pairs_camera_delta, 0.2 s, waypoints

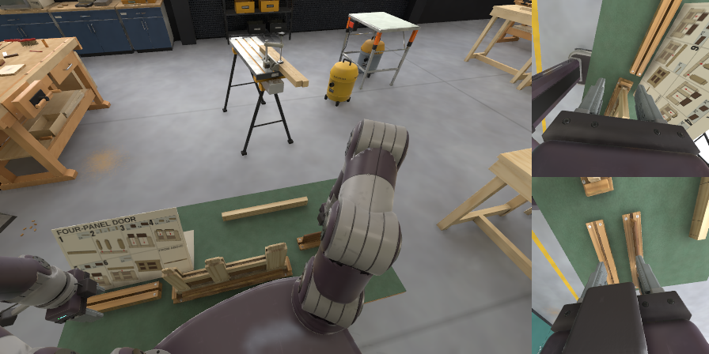R 225 201 799, -2 66 75, -22 -74 64, 54. L -446 332 555, 1 66 75, -40 -69 61, 54. Base. Camera 1703, 0 -66 -75

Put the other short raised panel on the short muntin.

R: position x=+49 y=-3 z=+29 rotation rx=+0.1 ry=+0.7 rz=-0.6 | L: position x=+0 y=+0 z=+0 rotation rx=+0.0 ry=-0.1 rz=+0.0 | base forward=+0 left=+0 turn_left=+0.0
